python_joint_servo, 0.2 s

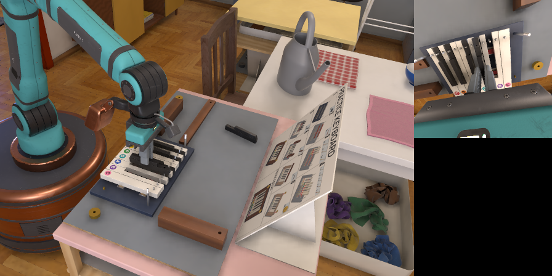R joints 14 11 94 0 75 158, 741 -175 90, 0 0 -100, 13 -99 0, 9. Camera 1153 -713 731, -32 70 -64, 88 47 8
arm.servo_j([0.251, 0.193, 1.638, -0.003, 1.310, 2.763])
arm.gripper.move(0.009)

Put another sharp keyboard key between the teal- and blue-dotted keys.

arm.servo_j([0.250, 0.196, 1.647, -0.003, 1.298, 2.763])
arm.gripper.move(0.000)
